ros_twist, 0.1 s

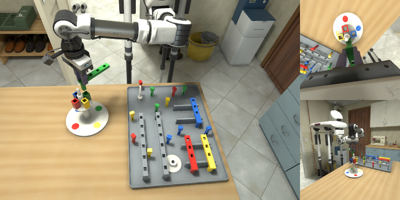R 649 -338 228, 0 -1 -100, -72 -70 1, 21. Base. Camera 1188 -162 761, -62 10 -78, 10 99 5

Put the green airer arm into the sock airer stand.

twist: {linear: {x: 0.009, y: 0.005, z: -0.041}, angular: {x: 0.00, y: 0.00, z: 0.00}}
gripper: {position: 0.000}
cmd_vel: {linear: {x: 0.000, y: 0.000}, angular: {z: 0.00}}
